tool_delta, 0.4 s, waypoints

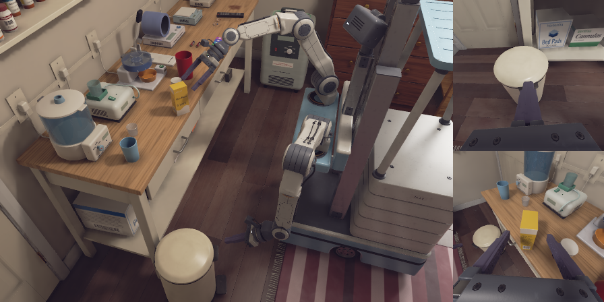R -161 776 1170, -69 58 -43, -53 0 85, 80. L -9 1205 698, -80 59 14, 18 0 98, 0. Camera 1668, -1 71 71, 100 1 0

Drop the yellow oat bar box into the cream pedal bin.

R500501561499501500500 L500500500
